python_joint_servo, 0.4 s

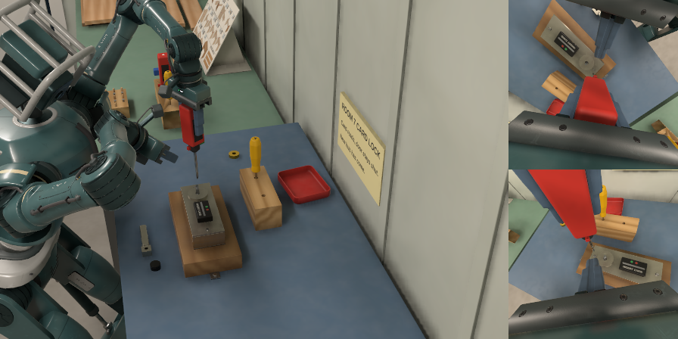R joints 122 25 -91 136 -106 62 -102, 325 51 1054, 50 51 -70, 72 -70 0, 0. L joints 148 28 -119 103 -42 84 105, 374 105 1110, 0 0 -100, -72 70 0, 42. Torso joints 323. Base. Camera 621 -1318 1932, -6 83 -55, 100 5 -2
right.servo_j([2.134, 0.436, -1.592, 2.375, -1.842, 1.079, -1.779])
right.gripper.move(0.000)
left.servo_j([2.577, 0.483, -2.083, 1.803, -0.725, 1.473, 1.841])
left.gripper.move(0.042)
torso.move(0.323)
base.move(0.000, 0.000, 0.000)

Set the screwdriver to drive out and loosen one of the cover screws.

right.servo_j([2.134, 0.435, -1.592, 2.374, -1.842, 1.079, -1.779])
left.servo_j([2.570, 0.484, -2.091, 1.848, -0.744, 1.436, 1.867])
left.gripper.move(0.032)
